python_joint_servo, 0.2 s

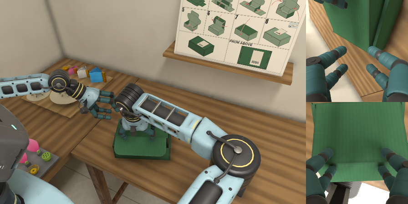R joints 98 26 -90 105 -96 83 -29, 472 -16 899, 26 9 -96, 32 -95 0, 79, tips 18 -48 131, 19 47 131, -19 48 131, -19 -48 131. L joints 104 62 -105 111 -71 42 160, 525 127 912, 35 -62 -70, -35 61 -71, 35, tips 18 26 131, 19 -25 131, -19 -25 131, -19 26 131. Torso joints 574. Base. Camera 18 -299 1509, 68 33 -66, 42 -91 -3
right.servo_j([1.718, 0.451, -1.575, 1.828, -1.674, 1.453, -0.510])
right.gripper.move(0.079)
right.move_thumb(0.018, -0.048, 0.131)
right.move_index(0.019, 0.047, 0.131)
right.move_middle(-0.019, 0.048, 0.131)
right.move_ring(-0.019, -0.048, 0.131)
left.servo_j([1.807, 1.088, -1.826, 1.931, -1.244, 0.726, 2.801])
left.gripper.move(0.035)
left.move_thumb(0.018, 0.026, 0.131)
left.move_index(0.019, -0.025, 0.131)
left.move_middle(-0.019, -0.025, 0.131)
left.move_ring(-0.019, 0.026, 0.131)
torso.move(0.574)
base.move(0.000, 0.000, 0.000)

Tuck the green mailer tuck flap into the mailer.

right.servo_j([1.733, 0.472, -1.565, 1.823, -1.681, 1.449, -0.535])
right.gripper.move(0.080)
right.move_index(0.019, 0.049, 0.131)
right.move_ring(-0.019, -0.048, 0.130)
left.servo_j([1.830, 1.136, -1.825, 1.964, -1.224, 0.779, 2.773])
left.move_thumb(0.018, 0.025, 0.131)
